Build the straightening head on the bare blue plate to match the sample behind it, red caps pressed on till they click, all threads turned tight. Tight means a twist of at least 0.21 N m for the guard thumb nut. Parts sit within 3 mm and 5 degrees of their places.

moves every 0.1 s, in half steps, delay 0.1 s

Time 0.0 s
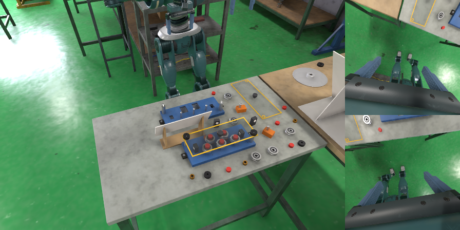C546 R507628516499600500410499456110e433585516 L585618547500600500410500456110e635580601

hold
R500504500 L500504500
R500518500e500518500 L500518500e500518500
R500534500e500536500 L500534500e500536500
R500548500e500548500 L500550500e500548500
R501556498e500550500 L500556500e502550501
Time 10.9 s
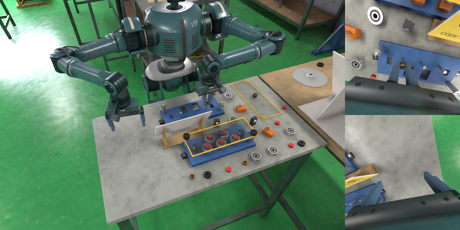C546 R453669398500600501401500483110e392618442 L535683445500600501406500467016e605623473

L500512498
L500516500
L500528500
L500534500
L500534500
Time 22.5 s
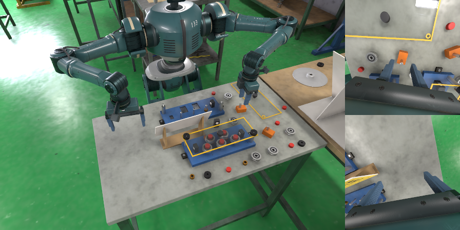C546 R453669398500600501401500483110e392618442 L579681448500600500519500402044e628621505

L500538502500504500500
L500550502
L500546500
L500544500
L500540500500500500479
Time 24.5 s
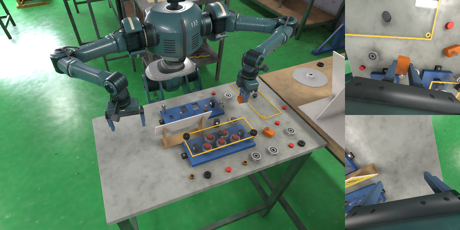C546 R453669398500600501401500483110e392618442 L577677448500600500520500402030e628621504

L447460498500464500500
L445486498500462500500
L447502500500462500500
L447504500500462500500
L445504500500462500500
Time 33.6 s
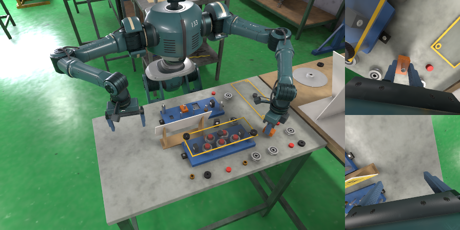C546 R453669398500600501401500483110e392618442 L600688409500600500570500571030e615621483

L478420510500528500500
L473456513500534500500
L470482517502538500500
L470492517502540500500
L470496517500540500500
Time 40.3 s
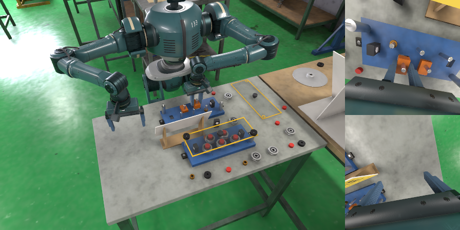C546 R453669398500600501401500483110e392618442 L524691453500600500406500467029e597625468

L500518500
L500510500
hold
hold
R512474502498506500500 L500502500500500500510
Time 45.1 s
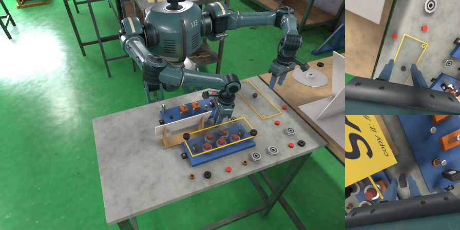C546 R545693423482598498487500599023e482620425 L615668456500600500413500450045e634620529

hold
hold
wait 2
R500502500498498500490
hold
R500502500500500500500
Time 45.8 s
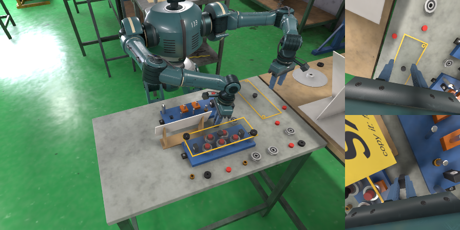C546 R545693423482598497487501599015e482621425 L615668456500600500413500450045e634620529

hold
hold
R500474500
R500444500
R500414500 L500500500
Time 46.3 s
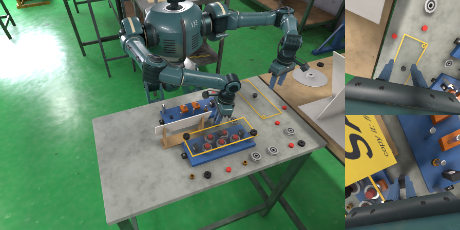C546 R545690423482598498487500599015e482620425 L615668456500600500413500450045e634620529

R496402501500496500500
R487398504500488500500
R477410506500478500500
R470444507500470500500
R464478508502466500500
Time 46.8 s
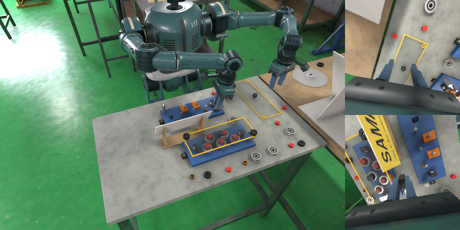C546 R542667423483599495476501597015e477607424 L615668456500600500413499450045e634620529

R462500507502464502500
R462508507500462502500e463490491
R462510507500462500500e461494491
R462510507500464500500
R462510507500464500500
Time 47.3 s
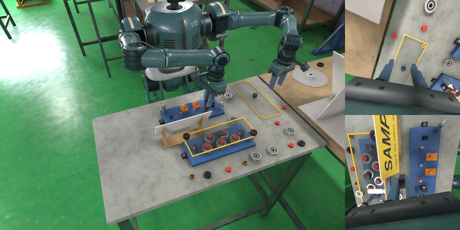C546 R532667425486598490446500584015e467605422 L615668456500600500413499450045e634620529

R464510508500462500500
R462510507500462500500
R462510507500464500500
R462510507500464502500
R464510510502462502500
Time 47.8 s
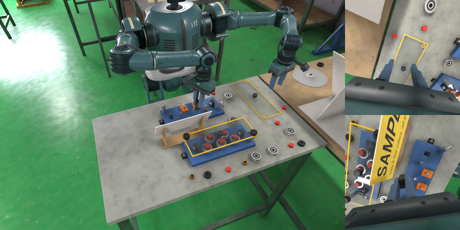C546 R523669427490598486421501562015e456606420 L615668456500600500413499450045e634620529

R464510510502462500500
R464510510500464500500
R462510507500464500500
R464512508500464500500
R464510508500464500500
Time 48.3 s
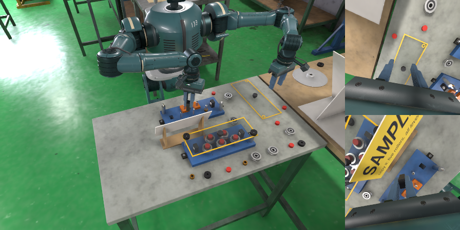C546 R513672429495599484405500532015e445607419 L615668456500600500413499450045e634620529

R462510509500462502500e457500504
R464510510500462502500
R464510510500464500500
R464510508500464500500
R464510508500464500500
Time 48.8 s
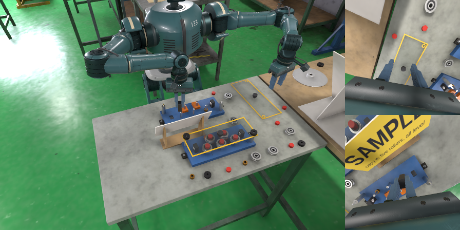C546 R504675432500598482400500499015e433609420 L615668456500600500413499450045e634620529

R464512510500462500500
R464516510502464500500
R470532509502470500500
R479544506500478500500
R489538502
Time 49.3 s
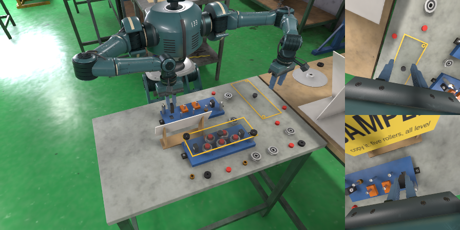C546 R495680434506599484405500469015e421613423 L615668456500600500413499450045e634620529

R496522499500496500500
R500510500
R500504500
hold
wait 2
R502506500
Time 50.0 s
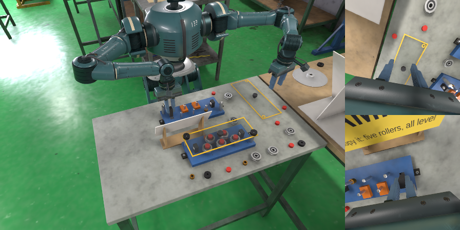C546 R494685434506599484406500466015e419616423 L615668456500600500413500450045e634620529

R504512501
R502518500
R500520500
R500522500e504504499
R502522500
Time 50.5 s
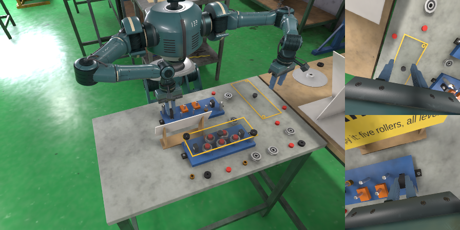C546 R494689434506599484406500466015e420618423 L615668456500600500413500450045e634620529

R500518500
R500510500
hold
R500502500
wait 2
R500502500500500500510 L507510475e498494477
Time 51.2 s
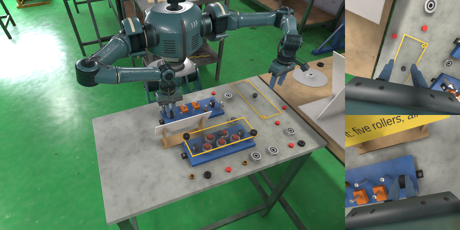C546 R495691434506598484406500466015e421619422 L615668456500600500413500450045e634621529

R500498500500500500508 L514520448500500500509e496496455
R500476500 L519530420e491496429
R498448498500500500521 L521536408
R486426487502502500500 L524538401
R468422474504504501500 L525538399
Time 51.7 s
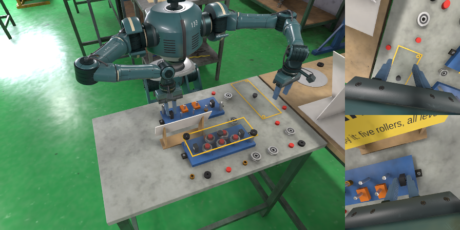C546 R494687434506598484406500466024e420616423 L618674442499600500413499450054e632620516

R448440454506506501500 L525538399
R432462441508508503500 L524538401
R423476433508508503500 L522542413
R423478431508510503500 L517542430498502498500
R423478431508510501500 L510534459
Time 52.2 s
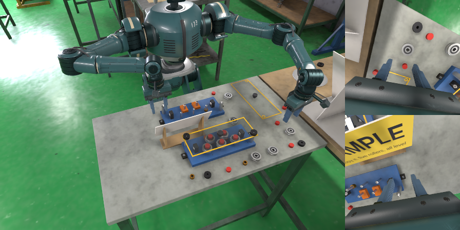C546 R480673422503599489404500471045e404613432 L624684417499600500413499450054e622625492

R423478431510510502500e459502535 L505520483
R421478432510510502500 L503510496
R425480433508510503500
R432490439508508503500 L500502500
R444502451506506503500
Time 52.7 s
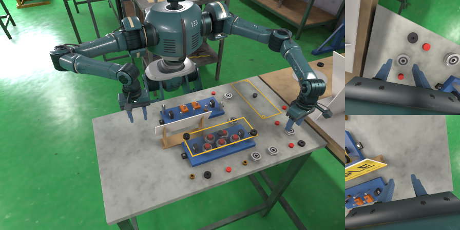C546 R460667404501600497402501480045e393615441 L625689411500600500413500451054e618627486

R467510471
R488512490
R500510498
R502506500
hold
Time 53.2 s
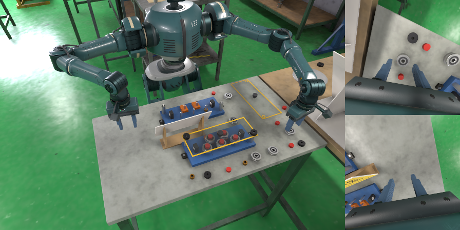C546 R452669398500600500402500483045e392616442 L625689411500600500413500451054e618627486

hold
L500516500
L498532498
L498542498502500500500
L498536498502500500479
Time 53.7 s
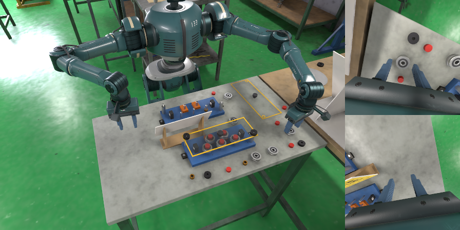C546 R453669398500600500402500483045e392616442 L625693411500600500413500451054e618628486

L500524500
hold
L500502500
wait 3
L500500500500500500490
hold
hold
L489474504
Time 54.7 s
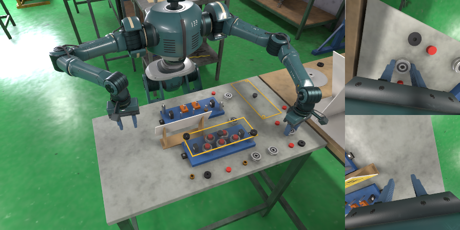C546 R453669398500600500402500483045e392616442 L625697411500600501413500451039e616631485

L474450509498502500500
L446438518498506500500
L420448528500510500500
L404462533502510500500
L400472536502510500500
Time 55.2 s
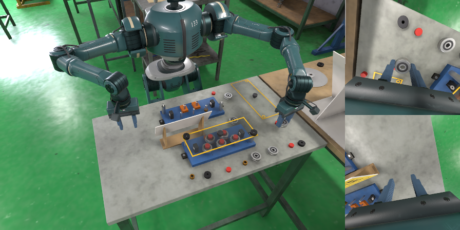C546 R453669398500600500402500483045e392616442 L613686416501600500411500455039e621626490

L397476538502512502500
L395476538500512502500
L395478538500512502500e497484495
L395480538502512500500
L395478538502512500500
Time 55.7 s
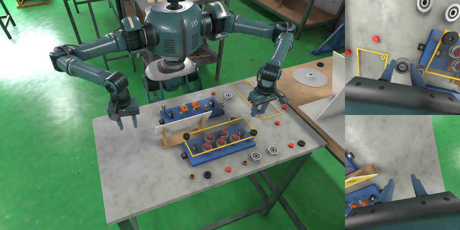C546 R453669398500600500402500483045e392616442 L586680426500600500407500465039e622622493

L395478538500510502500
L398478536500510502500
L398478536502512500500
L396478536502512500500
L398478536500512502500
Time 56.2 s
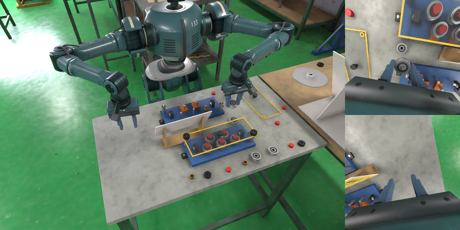C546 R453669398500600500402500483045e392616442 L560675435500600500403501474039e618619486

L397482538500512502500e455480455
L402492537500510500500
L426522527500508500500
L454548516
L480546507
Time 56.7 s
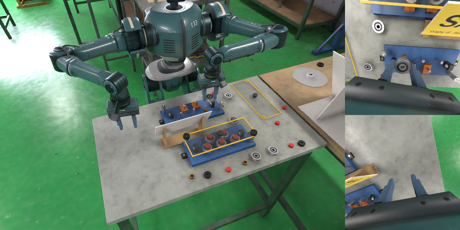C546 R452669398500600500402500483045e392617442 L537675444500600500402500483039e607617475

L493526503
L500510500500502500500
L502504500
hold
hold
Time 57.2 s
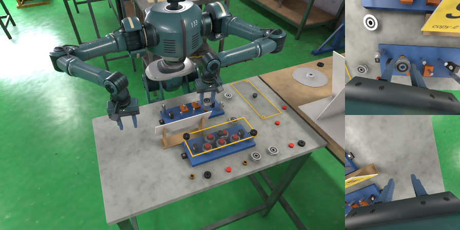C546 R453669398500600500402500483045e392616442 L535681445500600500401500484039e605621473

hold
L500504500
L500510500
L500516500
L500518500
L500518502
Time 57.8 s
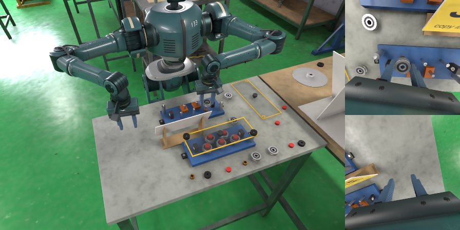C546 R453669398500600500402500483045e392617442 L535683445500600500401500484039e605622473

L500520502
L500526500
L500530500
L500524500
L500514500
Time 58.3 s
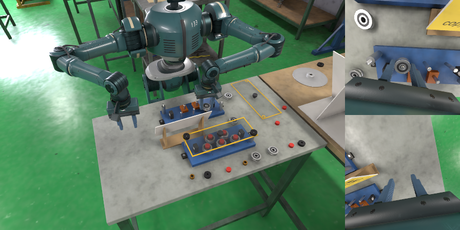C546 R453669398500600500402500483045e392617442 L535689445500600500401500484039e605625473

hold
hold
hold
L500504500500500500510
L500504500500500500508
hold
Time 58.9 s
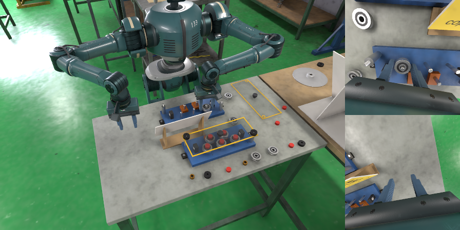C546 R453669398500600500402500483045e392617442 L535690445500600500401500484048e605626473

hold
L500486500
L500464500
L509442506500498500507
L523432518500496500500
L542450536500494500500
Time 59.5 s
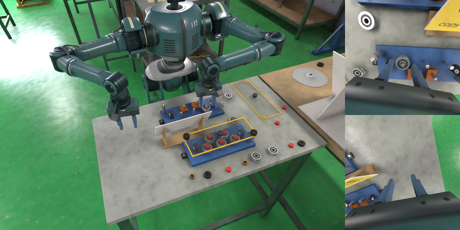C546 R453669398500600500402500483045e392617442 L536684445500600500401500483048e606623474

L560486552500490500500
L570514562500488500500
L573522566502488500500
L575522567502488500500e561506591
L575524567500488500500
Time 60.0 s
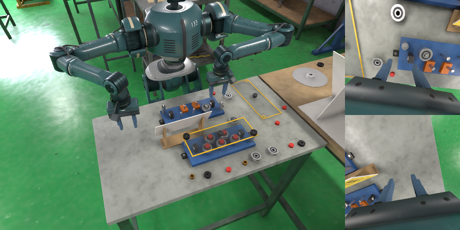C546 R453669398500600500402500483045e392616442 L553681460500600500403500474054e623622494

L568526559500490500500
L558532551502492500500
L538530536502494498500
L519522518
L506514503
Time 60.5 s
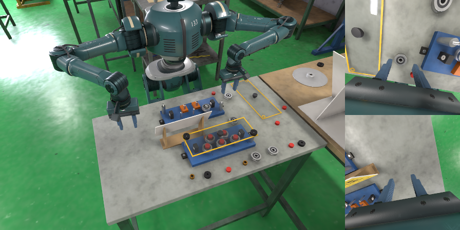C546 R453669398500600500402500482045e392616442 L567687472499600500406499467054e631624512

hold
hold
L498500500
hold
hold
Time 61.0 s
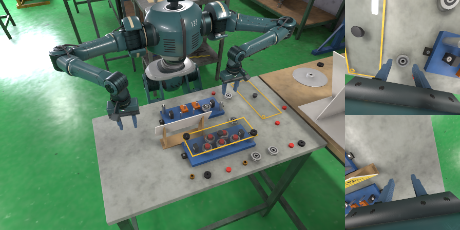C546 R453669398500600500402500483045e392616442 L567689472500600500406500466054e631625512

hold
L500518500
L498534500
L498540500
L500536500500500500479
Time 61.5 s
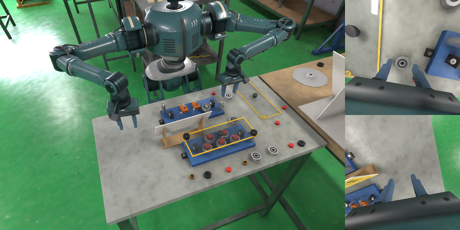C546 R453669398500600500402500483045e392616442 L567695472500600501406500467054e631628511

L500524500
L500510500
hold
hold
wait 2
L496476497498500500490
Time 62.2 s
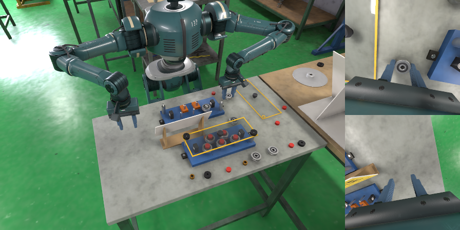C546 R453669398500600500402500483045e392616442 L567698472500600500406500466039e630629511

L487450494
L463434481e486466453
L440438471
L424450460
L417466456
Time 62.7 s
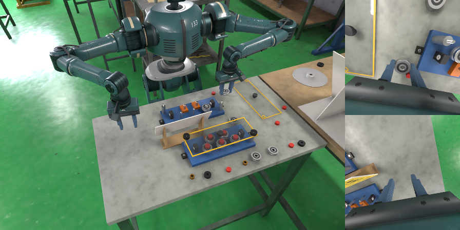C546 R453669398500600500402500483045e392617442 L558685468500600500406500467039e625623497

L413476455
L411478455
L411480455
L413484455e422488427
L422492459e428492440
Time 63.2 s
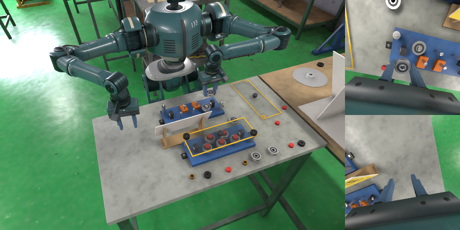C546 R453669398500600500402500483045e392617442 L538679458500600500406500467039e610621478

L437502468e443496457
L463510481
L487512494
L500506500
L502504500
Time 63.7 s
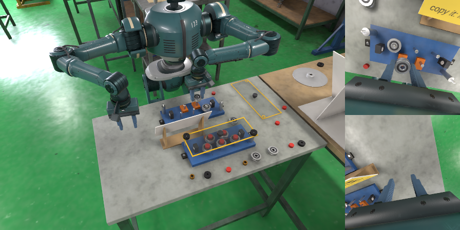C546 R452669398500600500402500483045e392617442 L524680451500600500406500467039e598620468

hold
hold
hold
L500506502
L500512502
L500516502
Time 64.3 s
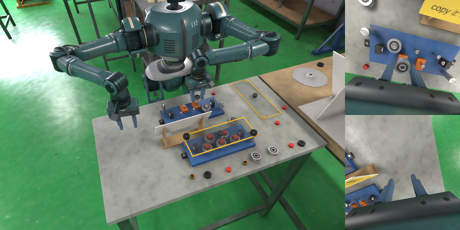C546 R453669398500600500402500483045e392617442 L525681451500600500406500467039e598621468

L500518500
L500518500
L500520500
L500526500
L500532500
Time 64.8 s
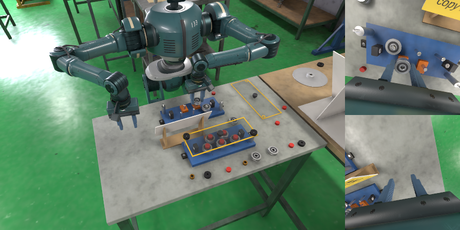C546 R453669398500600500402500483045e392617442 L525686451500600500406500467039e598624468

L500524500
L500512500
hold
hold
L500506500500500500510
L500506500500500500508
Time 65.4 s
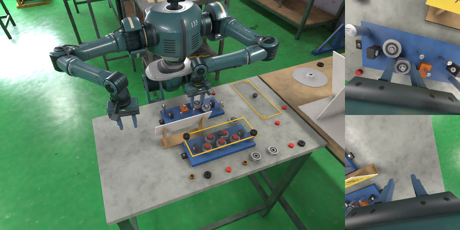C546 R453669398500600500402500483045e392617442 L525690451500600500406500467039e598626468

hold
hold
L500494500
L502474498
L507450495500500500507
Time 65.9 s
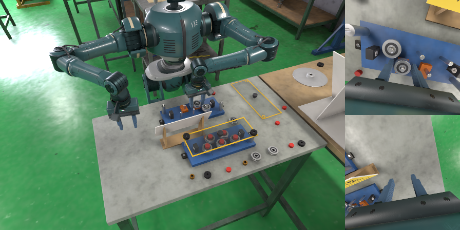C546 R453669398500600500402500483045e392617442 L525691451500600500406500467047e598626468

L523432488
L542426479
L565442467
L581466460
L588488455
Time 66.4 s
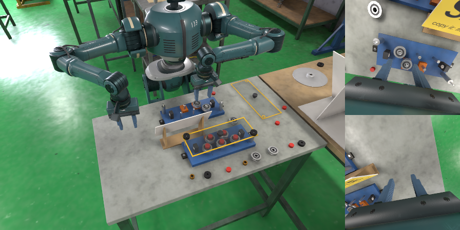C546 R453669398500600500402500483045e392617442 L533675447500600500406500467054e604618473

L590500454
L590506454
L590512454
L587524457
L578538462
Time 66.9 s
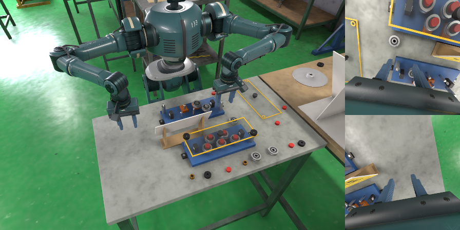C546 R453669398500600500402500483045e392617442 L555675435500600500406500467054e615620482

L549558475
L520568490
L504554499e500518500
L500528500
hold
